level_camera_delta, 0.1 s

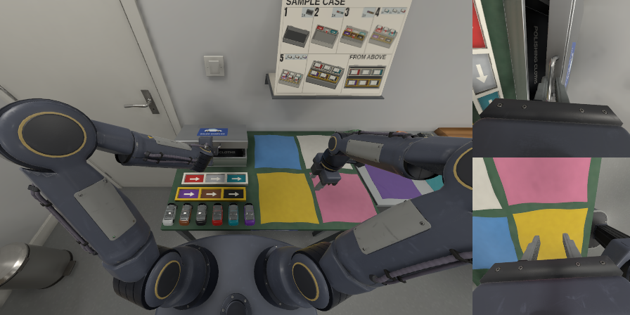R 319 564 313, 0 100 0, 0 0 -100, 46. L -118 534 475, 0 63 78, 0 -78 63, 15. Base. Head 0 52. Camera 705, 0 79 61, 100 0 0

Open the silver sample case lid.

L500479511500500500499 B500500500
